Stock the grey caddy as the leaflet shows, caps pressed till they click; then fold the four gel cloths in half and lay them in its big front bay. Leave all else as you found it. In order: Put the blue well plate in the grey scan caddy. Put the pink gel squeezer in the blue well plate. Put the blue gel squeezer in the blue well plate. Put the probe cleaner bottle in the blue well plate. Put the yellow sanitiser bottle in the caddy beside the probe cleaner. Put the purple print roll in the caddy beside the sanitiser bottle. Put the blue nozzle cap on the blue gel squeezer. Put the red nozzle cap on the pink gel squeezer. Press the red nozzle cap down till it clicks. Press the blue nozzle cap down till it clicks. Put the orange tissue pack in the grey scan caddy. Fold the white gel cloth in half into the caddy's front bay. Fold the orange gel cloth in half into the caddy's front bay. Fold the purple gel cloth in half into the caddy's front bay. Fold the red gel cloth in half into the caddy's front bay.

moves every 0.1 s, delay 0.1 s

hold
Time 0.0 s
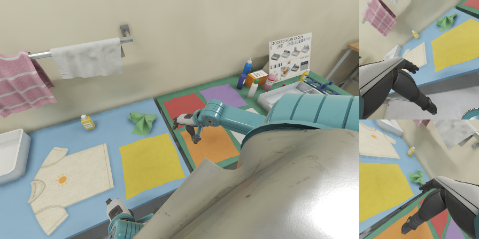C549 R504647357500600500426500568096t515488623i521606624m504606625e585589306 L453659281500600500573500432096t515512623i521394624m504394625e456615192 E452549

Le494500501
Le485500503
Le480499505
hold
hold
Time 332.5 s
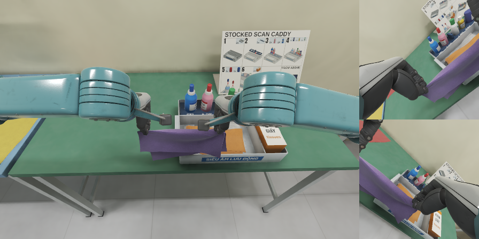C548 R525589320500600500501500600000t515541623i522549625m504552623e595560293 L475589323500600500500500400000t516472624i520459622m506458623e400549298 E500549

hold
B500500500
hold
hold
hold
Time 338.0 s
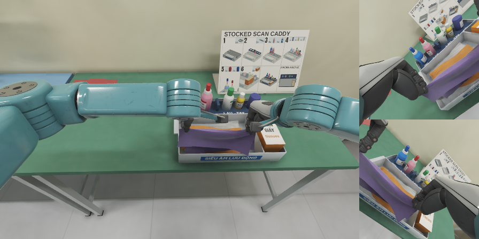C549 R553602328500600500500500600000t515541623i522549625m504552623e619558270 L503603335500600500500500400000t516472624i520459622m506458623e430555305 E500549

R503514502 L503512510e504502500
R504514502 L504512510
R505514503 L505511509
R506514504 L505513505
R506513504 L505514501
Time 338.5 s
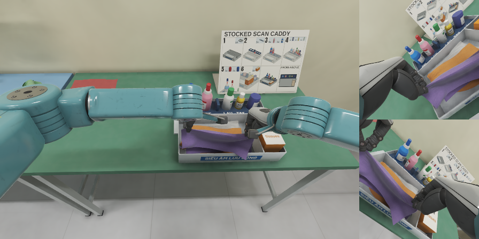C549 R555610330500600500500500600000t515541623i522549625m504552623e619560269 L505609340500600500500500400000t516472624i520459622m506458623e432557305 E500549

R506511504 L505513498
R505510503 L505510497
R504507502 L504508497
R503504502 L502505498
L501502499
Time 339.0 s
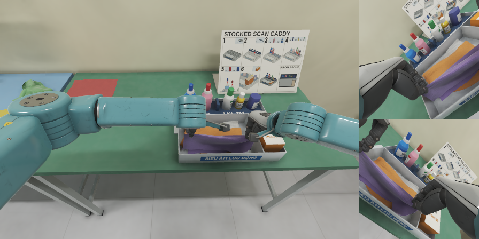C549 R558615331500600500500500600000t515541623i522549625m504552623e620562267 L508615339500600500500500400000t516472624i520459622m506458623e435561304 E500549

R500501500 L500501500
hold
L500500500
hold
hold
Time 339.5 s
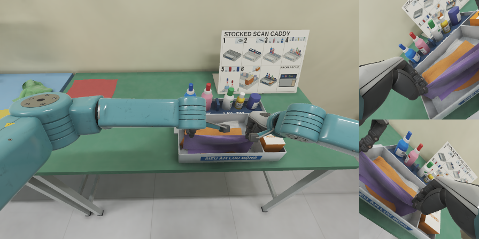C549 R558616331500600500500500600000t515541623i522549625m504552623e620562267 L508616338500600500500500400000t516472624i520459622m506458623e435561304 E500549

hold
hold
hold
hold
hold
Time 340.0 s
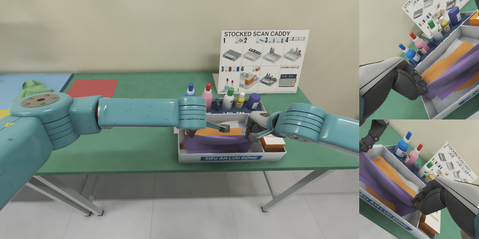C549 R558616331500600500500500600000t515541623i522549625m504552623e620562267 L508615338500600500500500400000t516472624i520459622m506458623e435561304 E500549

hold
hold
hold
hold
hold
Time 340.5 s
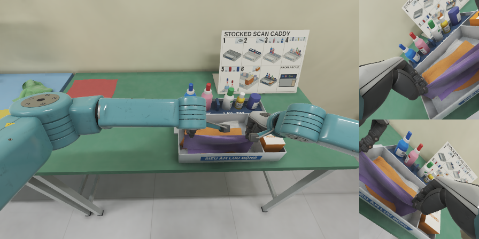C549 R558616331500600500500500600000t515541623i522549625m504552623e620562267 L508615338500600500500500400000t516472624i520459622m506458623e435561304 E500549

R502501501 L502501499
R505502503 L505502498
R507504505 L507504497
R507505507500499500500 L507505498500499500500
R505505509 L505505503
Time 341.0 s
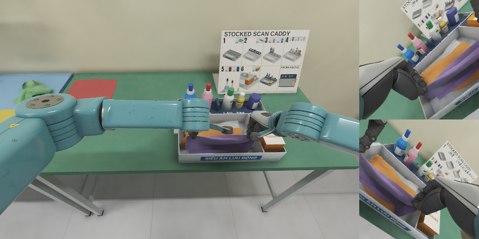C549 R560617333500600500500500600000t515541623i522549625m504552623e620562266 L510617338500600500500500400000t516472624i520459622m506458623e437562304 E500549

R503505510 L503505507
R501504511 L502505509
R501504512 L501505511
R500503512 L500504511501500499500
R500504511 L500504510e502497501
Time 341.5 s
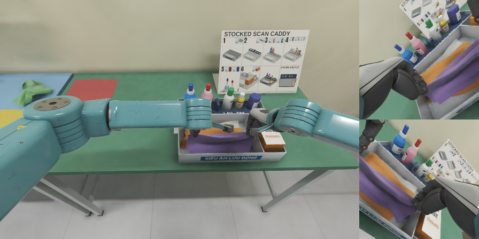C549 R561619339500600500499500600000t515541623i522549625m504552623e619563268 L512619342500600500501500400000t516472624i520459622m506458623e439563303 E500549

R500504511 L500504510e503497501
R500505511 L501504510
R500506511 L501506509
R501506510 L500507509
R500506510 L500507509
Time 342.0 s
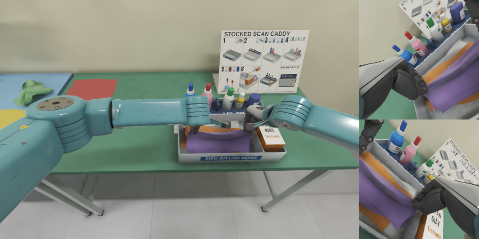C549 R561622344500600500499500600000t515541623i522549625m504552623e616564271 L512622347501600500500500400000t516472624i520459622m506458623e441563303 E500549

R500507510 L500507509
R500507510 L500507509
R500507509 L500507509
R500508509 L500507508
R500508509 L500507507
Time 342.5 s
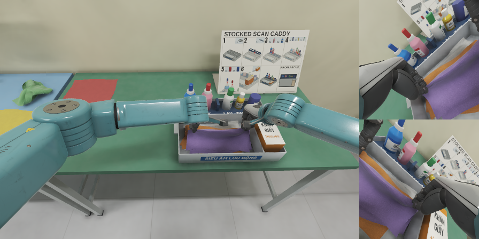C549 R561625350500600500499500600000t515541623i522549625m504552623e613566273 L512626352501600500500500400000t516472624i520459622m506458623e443564302 E500549

R500508509 L499508507
R500508508 L499509508
R500509508 L500509507
R500509507 L500508506
R500509506 L500507506
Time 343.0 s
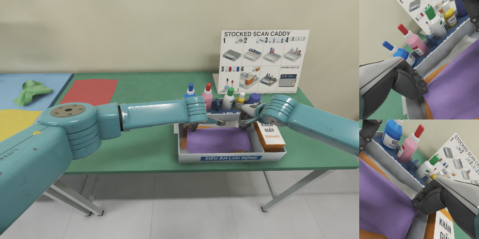C549 R562630354500600500499500600000t515541623i522549625m504552623e610568276 L512630356501600500500500400000t516472624i520459622m506458623e445566302 E500549

R499507505 L500507505
R500505504 L500505503
R501503503 L500503502
R500502501
L500501501
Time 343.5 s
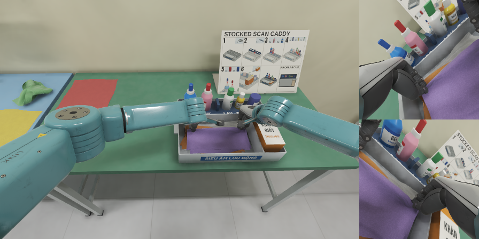C549 R561633356500600500499500600000t515541623i522549625m504552623e608570277 L512633358501600500500500400000t516472624i520459622m506458623e447568301 E500549

hold
L500500500
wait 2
L500500499
R500500499t503525488i496480490m501494498 L500500498t502471490i498511494m499504497
R500500498t501509496i498497498m500502500 L500500498t500483496i500496500m499493501
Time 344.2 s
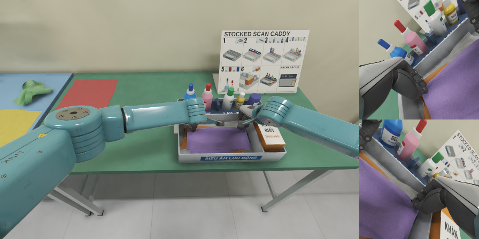C549 R561633356500600500499500600000t515541623i522549625m504552623e608570277 L512633357501600500500500400000t516472624i520459622m506458623e447568301 E500549

R500500497t500493501i499511500m500511502 L500500498t499496500i501483503m498480503
Rt500488501i499515501m500512502 Lt499501500i500480503m499482502
Rt501486502i499514499m500511501 Lt499505501i500480501m498485501
R501498502t500492501i500510499m500506501 L500498501i500490500m499493500
R500495503t500498500e500494503 L500495503i500497500m499498500
